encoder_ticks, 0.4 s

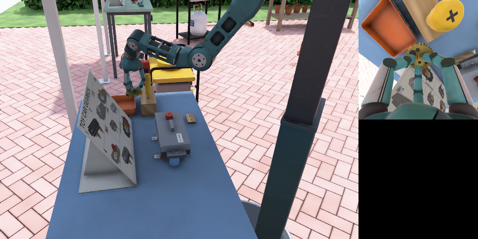R joints -11 27 77 -22 -71 -145, 585 54 156, 0 0 -100, -92 40 0, 17, tips 0 -15 153, 17 10 153, -14 8 152. Torso joints 832. Base. Camera -162 962 727, 41 -74 -54, -87 -50 1
1928,2352,2928,1793,1242,402,17,0,-15,153,17,10,153,-14,8,152,832,0,0,2048

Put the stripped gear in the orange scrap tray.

1967,2529,2697,1785,1297,422,2,0,-4,148,2,-1,144,0,0,145,832,0,0,2048
